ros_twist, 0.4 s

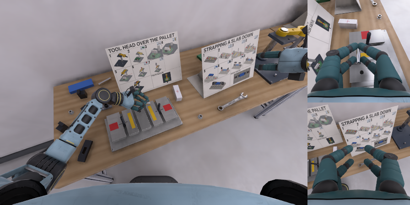R 498 -390 1187, 76 7 -64, 9 -100 0, 24, tips 19 -20 131, 19 20 131, -19 20 131, -19 -20 131. L 506 46 915, 27 -78 -57, -96 -29 -5, 0, tips 19 5 131, 19 -8 130, -19 -13 131, -19 12 131. Base. Head 0 57. Camera 122 -1 1504, 54 0 -84, 0 -100 0

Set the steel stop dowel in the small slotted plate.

right_twist: {linear: {x: 0.000, y: 0.000, z: 0.000}, angular: {x: 0.00, y: 0.00, z: 0.00}}
right_gripper: {position: 0.024}
right_thumb: {thumb_x: 0.000, thumb_y: 0.000, thumb_z: 0.000}
right_index: {index_x: 0.000, index_y: 0.000, index_z: 0.000}
right_middle: {middle_x: 0.000, middle_y: 0.000, middle_z: 0.000}
right_ring: {ring_x: 0.000, ring_y: 0.000, ring_z: 0.000}
left_twist: {linear: {x: -0.018, y: 0.010, z: 0.007}, angular: {x: 0.90, y: -0.09, z: -0.47}}
left_gripper: {position: 0.000}
left_thumb: {thumb_x: 0.000, thumb_y: 0.000, thumb_z: 0.000}
left_index: {index_x: 0.000, index_y: 0.000, index_z: 0.000}
left_middle: {middle_x: 0.000, middle_y: 0.000, middle_z: 0.000}
left_ring: {ring_x: 0.000, ring_y: 0.000, ring_z: 0.000}
cmd_vel: {linear: {x: 0.000, y: 0.000}, angular: {z: 0.000}}
head: {pan: 0.00, tilt: 0.00}
